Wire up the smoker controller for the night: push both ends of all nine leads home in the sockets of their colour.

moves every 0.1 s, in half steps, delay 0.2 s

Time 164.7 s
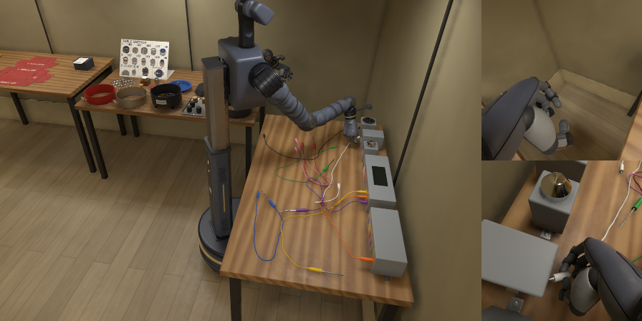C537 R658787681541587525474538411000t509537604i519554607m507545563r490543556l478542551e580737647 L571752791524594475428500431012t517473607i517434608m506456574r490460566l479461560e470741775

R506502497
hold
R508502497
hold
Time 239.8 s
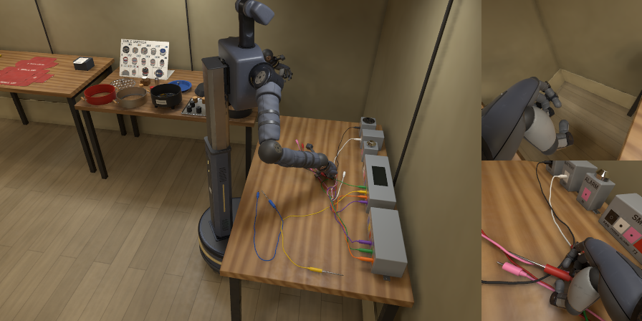C537 R600795616483594530588501548012t518528607i517566608m506543574r490540566l478539560e528713551 L571752791524594475428500431012t517473607i517434608m506456574r490460566l479461560e470741775

hold
Ri501494500
Rt500501500i501494500
Rt499497500i500494500
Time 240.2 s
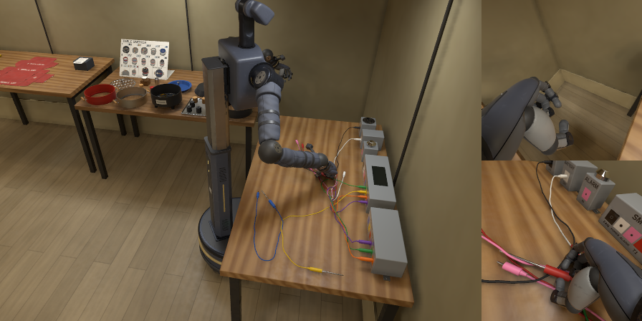C537 R600795615483594530588501548006t518532607i518562608m506543574r490540566l478539560e528713551 L571752791524594475428500431012t517473607i517434608m506456574r490460566l479461560e470741775

Ri500497500
Rt500503498i500496497r500500499l500500499
Rt501508497i501494496m500500497r500500497l501500497
hold
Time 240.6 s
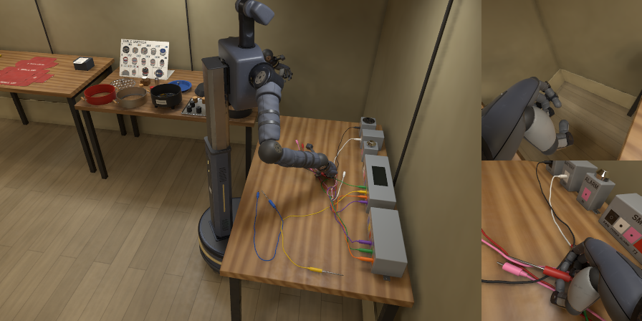C537 R600795616483594530588501548005t517530607i518557609m506543574r490540566l478539560e528713551 L571752791524594475428500430012t517473607i517434608m506456574r490460566l479461560e470741775

Rm500500497r500500497l501501497
Ri501494497m500500497r500500497
Rt500503499i501496499m500500497r500500497l500500498
Ri501496498m500500497r500500497l500500498
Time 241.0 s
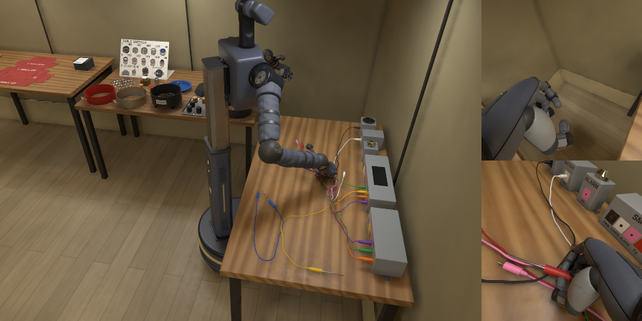C537 R600795615483594530588501548002t518533606i519557608m506543570r490540562l479540556e528713551 L571752791524594475428500430012t517473607i517434608m506456574r490460566l479461560e470741775

Rt500504498i501495498m500500497l500500498
Rm500500497r500501498l500501498
hold
R502496498498500498500t500506497i501492496m500501498r500501498l500501499
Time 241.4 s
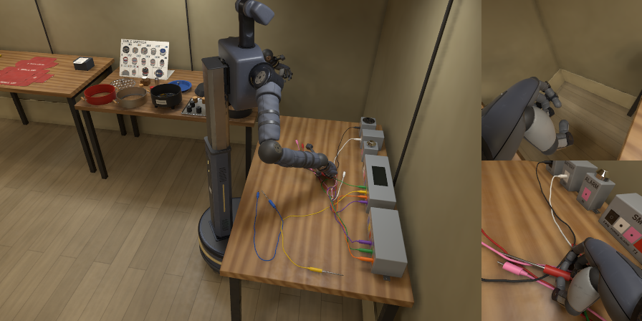C537 R600795615483594530588501548002t518533606i519557608m506543566r490540559l479540554e528713551 L571752791524594475428500431012t517473607i517434608m506456574r490460566l479461560e470741775

R504492496496500496500t500507497l500501499
R507486487489500493500m500501498r499501498l500501499
R514480477481500490500
R517472468483500492500r500501499l500500499
